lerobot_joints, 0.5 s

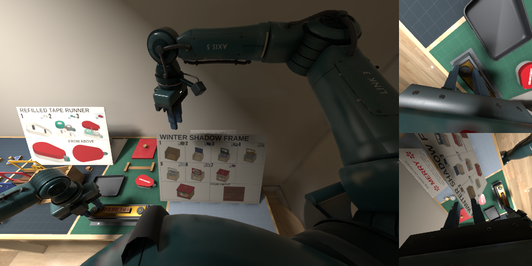R joints 111 22 -100 93 -70 87 13, 452 -51 341, 0 0 -100, -83 56 0, 26. L joints 51 64 -77 109 66 -75 71, 384 304 62, 0 0 -100, 42 -91 0, 31. Torso joints 495. Base. Head -17 43. Camera 109 -24 608, 70 -21 -68, -29 -96 0
{"right_j1.pos": 111.5, "right_j2.pos": 21.6, "right_j3.pos": -99.8, "right_j4.pos": 92.6, "right_j5.pos": -70.1, "right_j6.pos": 87.4, "right_j7.pos": 13.0, "right_grip.pos": 24, "left_j1.pos": 51.1, "left_j2.pos": 64.0, "left_j3.pos": -77.1, "left_j4.pos": 109.3, "left_j5.pos": 66.4, "left_j6.pos": -74.6, "left_j7.pos": 71.4, "left_grip.pos": 29, "t1.pos": 494.9, "forward.pos": 0.0, "left.pos": 0.0, "turn_left.pos": 0.0, "pan.pos": -16.9, "tilt.pos": 43.0}

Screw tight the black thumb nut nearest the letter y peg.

{"right_j1.pos": 111.5, "right_j2.pos": 21.6, "right_j3.pos": -99.8, "right_j4.pos": 92.6, "right_j5.pos": -70.1, "right_j6.pos": 87.4, "right_j7.pos": 13.0, "right_grip.pos": 24, "left_j1.pos": 47.0, "left_j2.pos": 63.6, "left_j3.pos": -72.0, "left_j4.pos": 109.3, "left_j5.pos": 65.3, "left_j6.pos": -76.1, "left_j7.pos": 136.0, "left_grip.pos": 29, "t1.pos": 494.7, "forward.pos": 0.0, "left.pos": 0.0, "turn_left.pos": 0.0, "pan.pos": -16.9, "tilt.pos": 43.0}
